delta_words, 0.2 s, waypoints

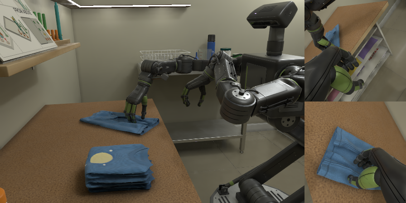R -60 367 979, 8 99 8, -69 11 -72, 34, tips 18 37 125, 21 87 125, 4 86 125, -12 87 122, -28 89 109. L 179 320 1019, -3 100 1, 95 3 -30, 33, tips 15 -23 124, 21 -71 125, 4 -71 125, -12 -71 122, -28 -73 110. Base. Camera 1187, -1 29 96, 100 2 0

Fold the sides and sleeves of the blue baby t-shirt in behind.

R down 1 cw 1 close 10t502515494i500500500m500501499r500500500l500500500 L right 0 tipaway 0 close 1t500500500i500500499m500500500r500500500l500500500 B501500500
